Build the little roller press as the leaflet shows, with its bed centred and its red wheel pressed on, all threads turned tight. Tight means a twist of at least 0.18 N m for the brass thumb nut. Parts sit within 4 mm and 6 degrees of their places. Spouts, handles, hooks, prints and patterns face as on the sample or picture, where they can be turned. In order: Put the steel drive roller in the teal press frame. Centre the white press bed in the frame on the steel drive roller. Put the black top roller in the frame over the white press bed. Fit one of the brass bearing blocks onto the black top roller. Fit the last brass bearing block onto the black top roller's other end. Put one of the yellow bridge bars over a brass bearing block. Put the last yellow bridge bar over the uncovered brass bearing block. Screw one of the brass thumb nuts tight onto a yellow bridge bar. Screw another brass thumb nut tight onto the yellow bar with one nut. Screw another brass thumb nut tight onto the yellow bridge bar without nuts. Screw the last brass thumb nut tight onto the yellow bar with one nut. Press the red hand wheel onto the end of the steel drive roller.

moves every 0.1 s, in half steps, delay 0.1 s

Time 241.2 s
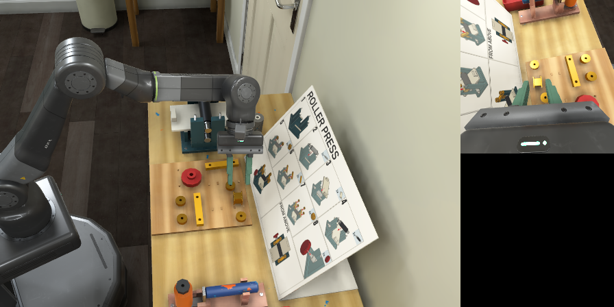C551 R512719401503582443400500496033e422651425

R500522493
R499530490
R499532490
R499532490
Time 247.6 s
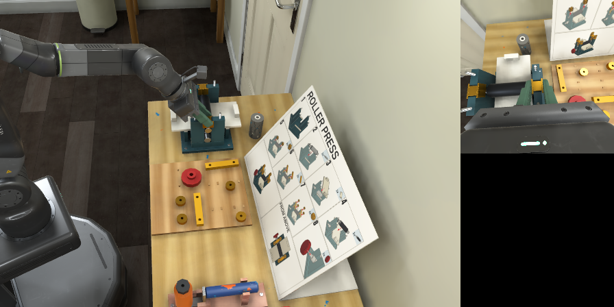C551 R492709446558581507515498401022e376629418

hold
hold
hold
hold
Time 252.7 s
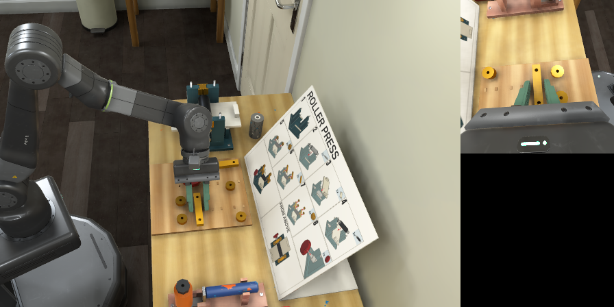C551 R488733390508582444401500486017e404638419

hold
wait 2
R498482499
R499462502
R499444513502494501500
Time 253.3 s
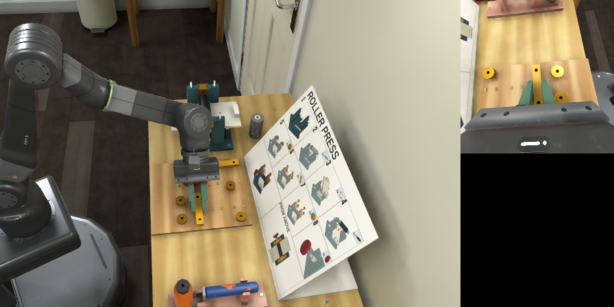C551 R488732390508582444401500486017e404638419

R497434528503488502500
R497430550507480504500
R497432566509470508500
R499438570509466508500
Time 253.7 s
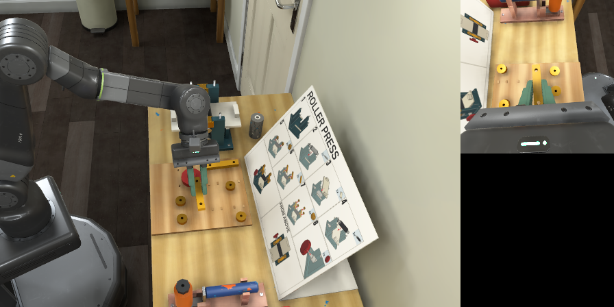C551 R488719396511584447403499477017e397635419

R500442566510464506500
R499448563510464504500
R498454557510464504500
R498460557508464502500
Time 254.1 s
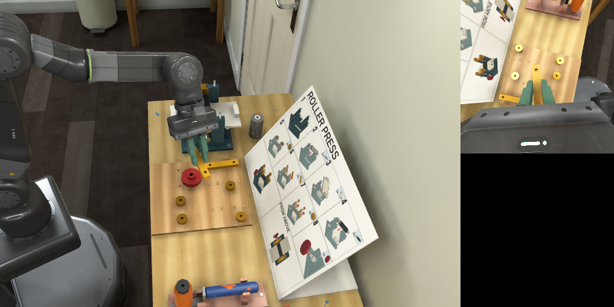C551 R488707410520588457412497452017e389632420

R499464556506462501500
R499468556506462501500
R499472556504464500500
R500476557504464498500
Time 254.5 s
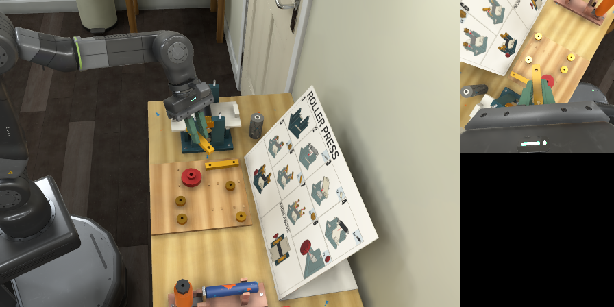C551 R488699422529590469429498430017e383631419

R499478558504462498500
R498482560504462498500
R498484560503462495500
R499488563501462494500
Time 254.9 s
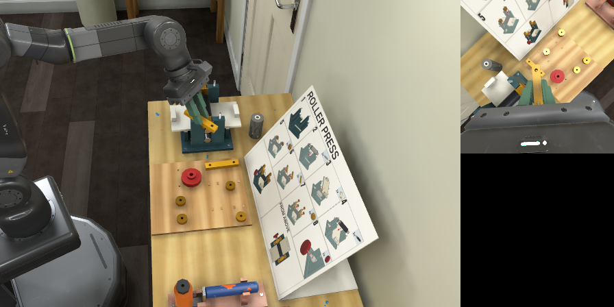C551 R488695437538591482454501411017e378630420

R497490566500464493500
R498494572501464491500
R499496574499464490500
R497496581499464490500
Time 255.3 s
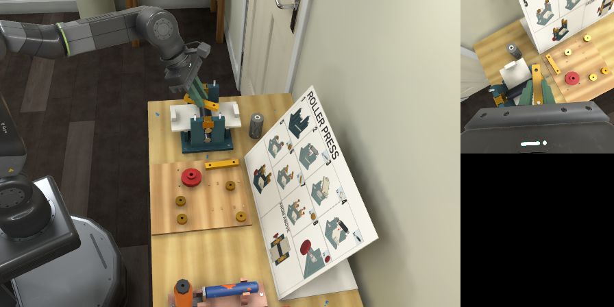C551 R488693450546588492477503403017e377630420

R496498587497464489500
R496498587497466489500
R498500583497472489500
R499508567498480492500
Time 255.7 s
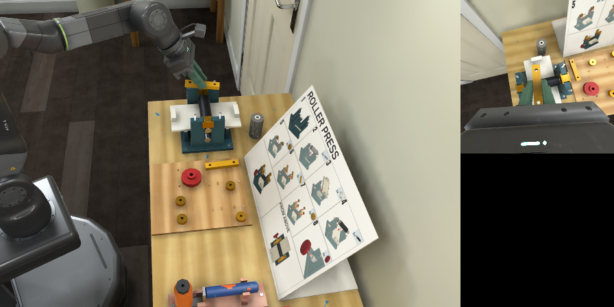C551 R487693468553585503504501400017e376630423

R497520547499486494500
R497524524
R498518508
R498508499
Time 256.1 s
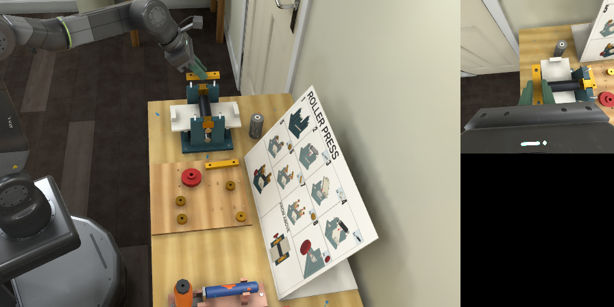C551 R487697479556582508514500401017e378631427

R498500499
hold
hold
R499504497
R499508497
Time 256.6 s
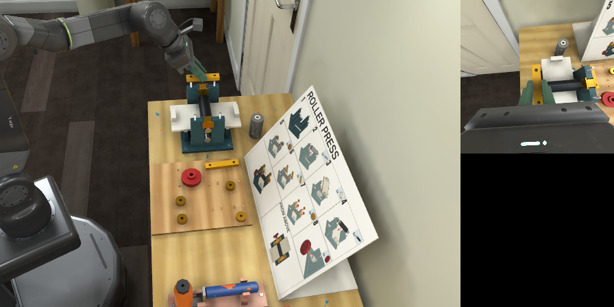C551 R487698479556582508514500401017e378631427

R498510499
R498512499
R498516499
R498518499
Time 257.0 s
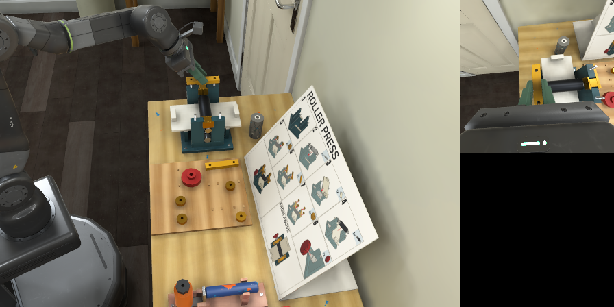C551 R487702479556582508514500401017e379631428

R498516499
R498514499
hold
hold
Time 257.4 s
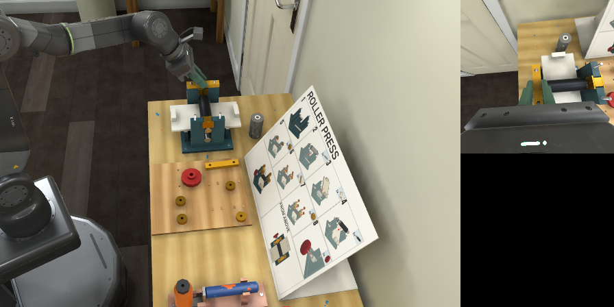C551 R487705479556582508514500401017e379631428

hold
R498500499500500500511
hold
hold
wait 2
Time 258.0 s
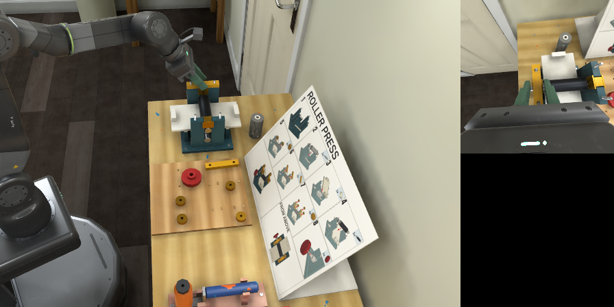C551 R487705479556582508514500401028e380631428

hold
R500482493
R502466482
R504470451
R508482418503498499500
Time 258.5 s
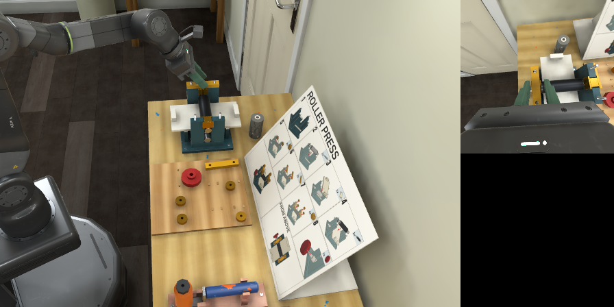C551 R488702478556582508514500401028e379631427

R510490396
R510496391503498499500
R510502391503496502500
R512506392
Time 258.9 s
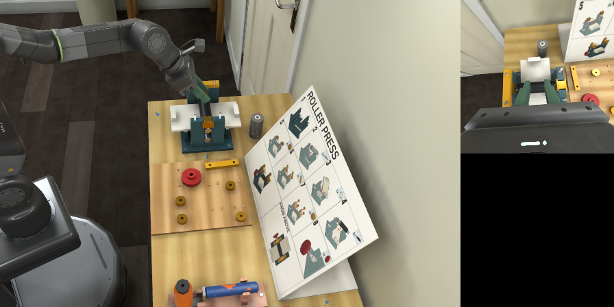C551 R490700455556582511516502401028e373629417

R511518394503498499500
R510532400503498499500
R510552419503498499500
R508570441
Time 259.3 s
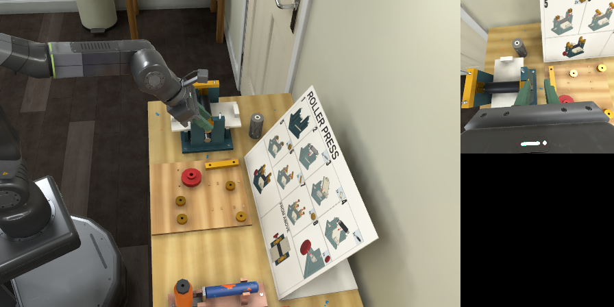C551 R492703435556582514518505402028e373628414

R508570465
R507560481500500500500
R505542491
R504524498
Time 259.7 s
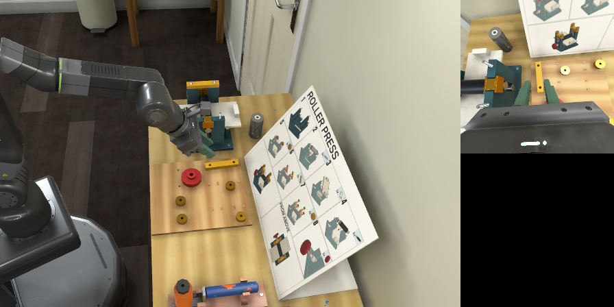C551 R494718426556582515519505402028e379629414

R502512501
hold
hold
hold
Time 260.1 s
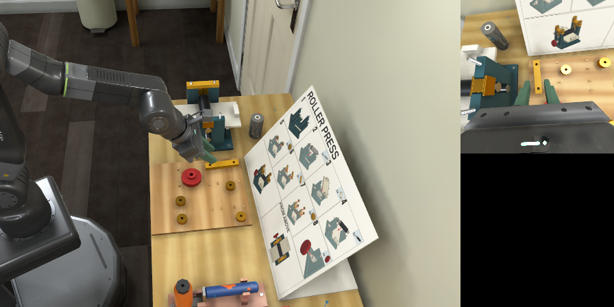C551 R495721426556582515519505402028e381630414

R501508503
R503520502
R508530502
R510534504
R510534504
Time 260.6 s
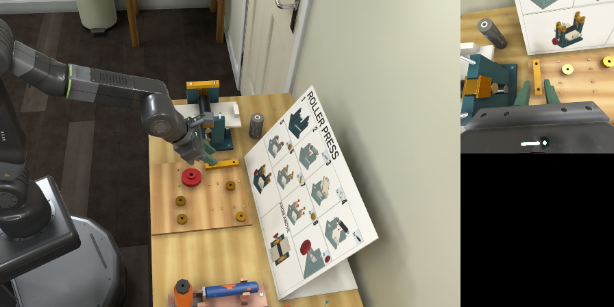C551 R496725426556582515519505402028e384631415

R508528502
R503522502
R502514501
hold
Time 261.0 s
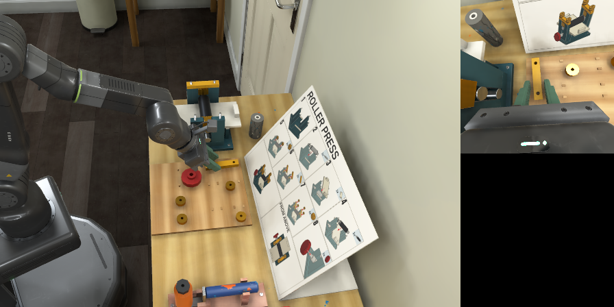C551 R498732427556582515519505402028e389632416

hold
hold
R499498502500500500472
hold
hold
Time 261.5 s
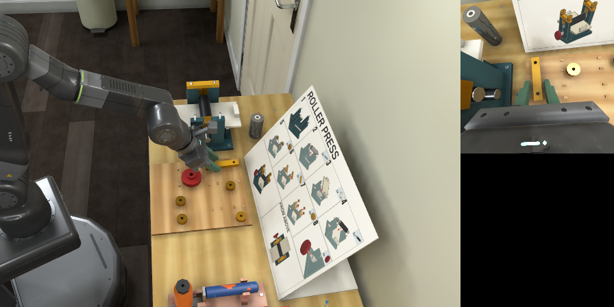C551 R499733427556582515519505402028e390632416

R498500499
R498500499
hold
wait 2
R498484499
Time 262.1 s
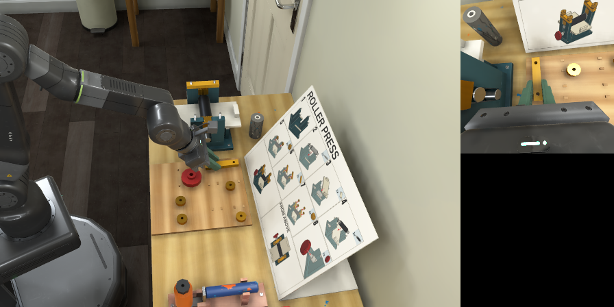C551 R499733427556582515519505402017e390632416

R498466499
R499448502
R498434503
R495416504498500499500
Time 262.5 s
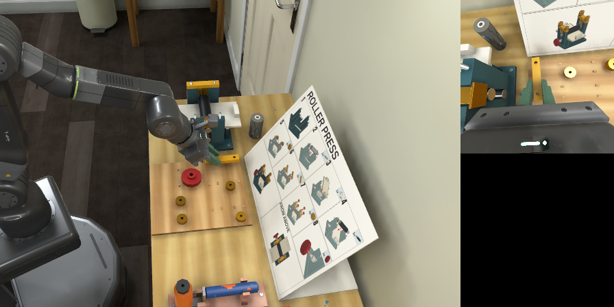C551 R499725427555582515519505402017e387631415

R494404506497502498500
R494400510495504497500
R491402515494504499500
R481410531496504500500
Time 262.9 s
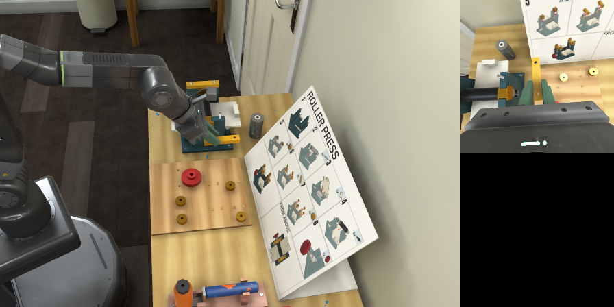C551 R497705429556582512517502401017e378629414

R472426546497504498500
R464456558497502498500
R462486561497502498500
R471510550
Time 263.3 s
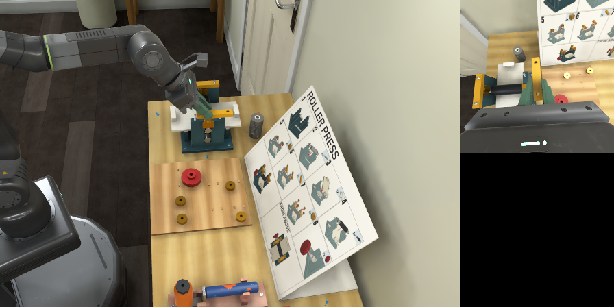C551 R491692439557582508515499401017e370628414

R478524536500500500500
R488526519
R494518506
R497508501
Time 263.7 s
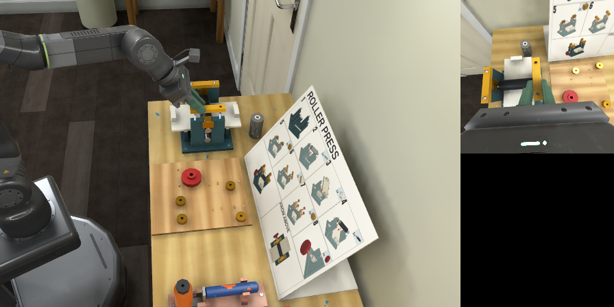C551 R488697446557582507514498401017e369628414

hold
hold
R500504500
R500510500
R498512499
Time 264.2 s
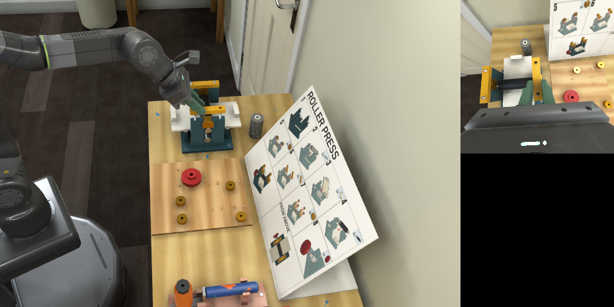C551 R488699446557582507514499401017e369628415

R498512499
R498514499500500500500
R498518499
R498518499
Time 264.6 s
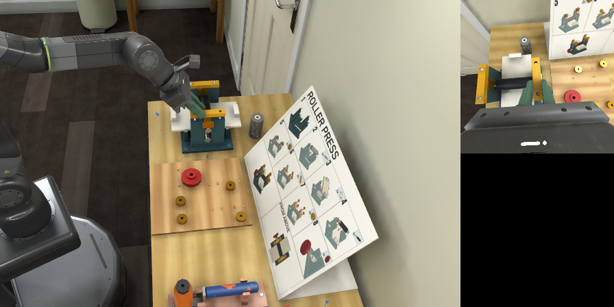C551 R488702446557582507514499401017e370628415

R500514500
R500506500
hold
hold
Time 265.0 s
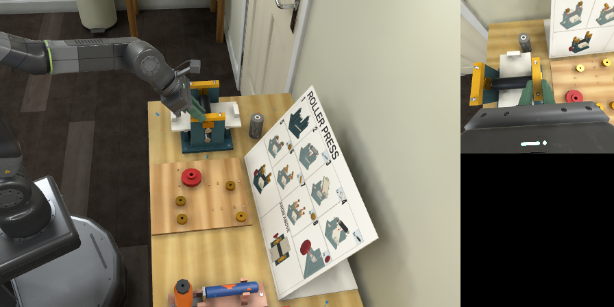C551 R488705446557582507514499401017e371628415

R497500501500500500511
hold
R498500499
hold
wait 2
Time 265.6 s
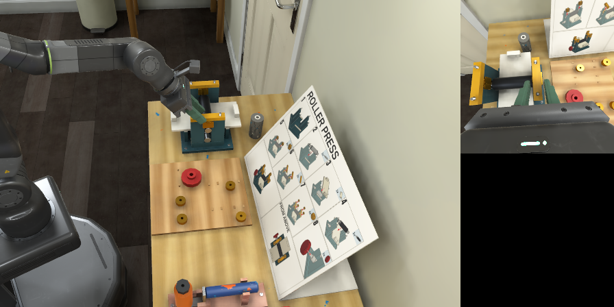C551 R488705446557582507514499401028e371628415

R502484497500500500509
R506470490497496501500
R516472470486480508500
R529484450474464515500
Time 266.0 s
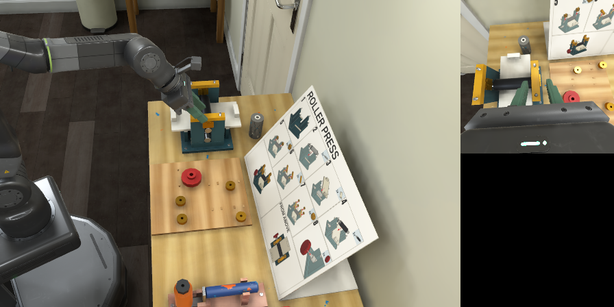C551 R489700443555583507520495402037e372628415

R535494444470452519500
R531500446470446519500
R525506452470444519500
R523508455471444520500
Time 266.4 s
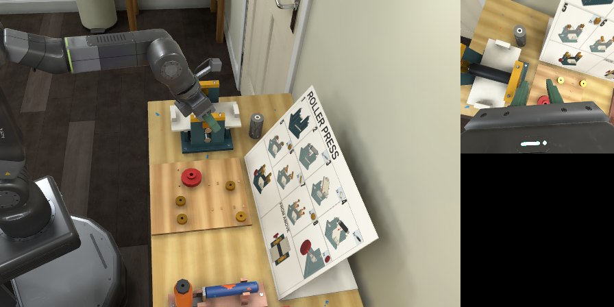C551 R496700432542591506552481417037e380630416

R521510459474442519500
R519514462479442520500
R517518461480440521500
R519524462482440522500
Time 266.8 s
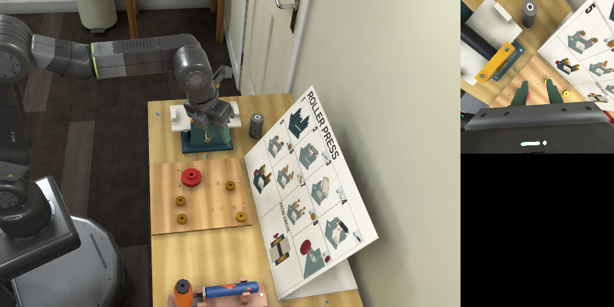C551 R500703424526597504584480450037e392633417

R519530462485440521500
R519534462489440521500
R518540459492442521500
R517546461494448517500
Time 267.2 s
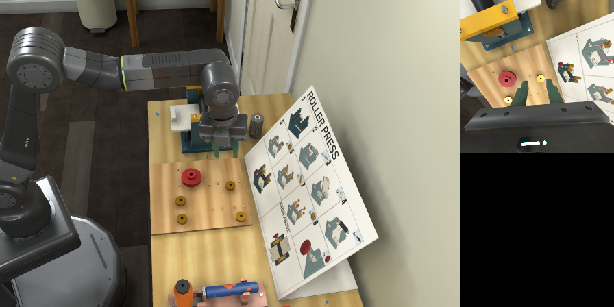C551 R505710415508600502600492494037e406639417

R514548469495464511500
R510544480499480506500
R505534489
R500522496
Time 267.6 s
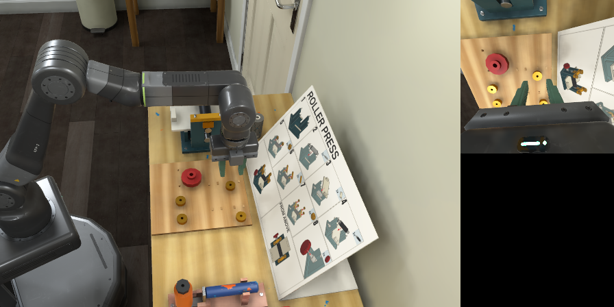C551 R508720409500600500598500518037e416645415

hold
hold
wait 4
R496498502
hold
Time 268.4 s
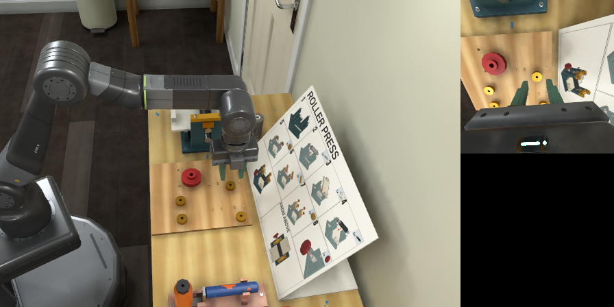C551 R508722409500600500598500517037e417645415

hold
hold
R498510499
R498522499
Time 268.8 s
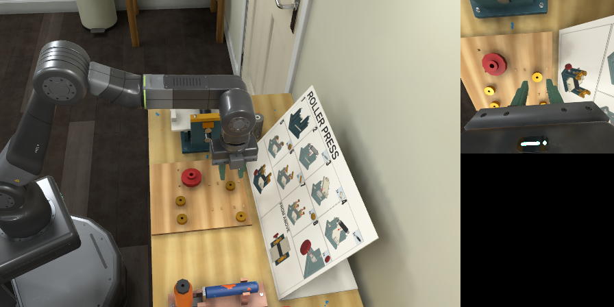C551 R508723409500600500598500517037e417646415

R497532501
R497534501
R497534501
R498528499
